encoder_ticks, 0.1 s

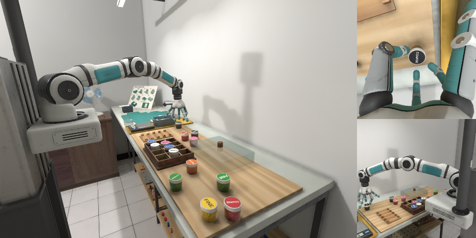R joints -27 70 42 0 68 7, 716 340 943, 0 0 -100, 94 34 0, 58, tips 0 -37 146, 111 -36 130, 22 30 147, -22 30 147, -113 -37 129. Torso joints 760. Base. Camera 138 -745 1264, 45 85 -25, 88 -48 -4
1737,2845,2524,2048,2821,2133,58,0,-37,146,111,-36,130,22,30,147,-22,30,147,-113,-37,129,760,0,0,2048

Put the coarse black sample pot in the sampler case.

1737,2869,2509,2048,2811,2133,51,0,-33,146,113,-37,129,19,26,147,-19,26,147,-113,-36,129,760,0,0,2048
